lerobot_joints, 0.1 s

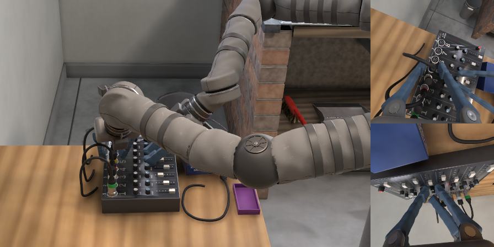R joints 84 22 -106 100 -162 76 -116, 630 -11 883, 64 12 -76, -19 98 0, 17. L joints 74 15 -75 54 -112 73 -54, 722 5 894, 21 -48 -85, -92 -39 0, 33. Camera 457 1151 1727, 7 -84 -54, -99 -10 4
{"right_j1.pos": 84.5, "right_j2.pos": 21.7, "right_j3.pos": -105.9, "right_j4.pos": 100.1, "right_j5.pos": -162.1, "right_j6.pos": 75.9, "right_j7.pos": -115.8, "right_grip.pos": 14, "left_j1.pos": 73.6, "left_j2.pos": 14.7, "left_j3.pos": -75.3, "left_j4.pos": 53.9, "left_j5.pos": -111.8, "left_j6.pos": 72.6, "left_j7.pos": -54.2, "left_grip.pos": 27}

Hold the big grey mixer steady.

{"right_j1.pos": 83.7, "right_j2.pos": 21.4, "right_j3.pos": -106.2, "right_j4.pos": 99.3, "right_j5.pos": -162.3, "right_j6.pos": 75.3, "right_j7.pos": -115.6, "right_grip.pos": 14, "left_j1.pos": 73.6, "left_j2.pos": 14.7, "left_j3.pos": -75.3, "left_j4.pos": 53.9, "left_j5.pos": -111.8, "left_j6.pos": 72.5, "left_j7.pos": -54.2, "left_grip.pos": 0}
